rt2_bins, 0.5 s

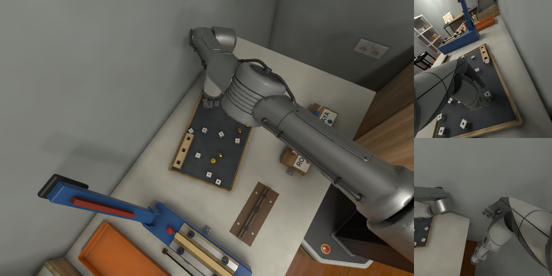R 624 -41 461, 0 0 -100, 100 0 0, 104, tips 9 -10 133, 25 112 135, 7 113 135, -11 113 131. L 714 239 46, 11 8 -99, 61 -79 0, 14, tips 15 -30 134, 16 -72 136, 7 -47 80, -11 -43 71. Camera 331 442 778, 34 -12 -93, -63 -77 -13

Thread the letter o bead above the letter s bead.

0 128 128 128 128 128 128 0 128 128 128 128 128 128 128 128 128 128 128 128 127 130 114 128 128 128 243 129 124 128 129 134 128 128 128 128 128 128 128
